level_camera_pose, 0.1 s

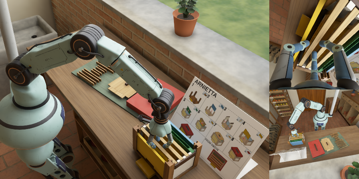R 102 991 766, -1 100 -1, 81 1 58, 34, tips 0 -24 148, 19 14 149, -24 14 149. Base. Camera 1131, 0 66 75, 100 0 0
R526748442499600499581501558034t500500500i500500500m500500500 B500500500

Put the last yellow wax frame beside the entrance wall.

R526748442499600500581501558036t500498501i502500499m504504499
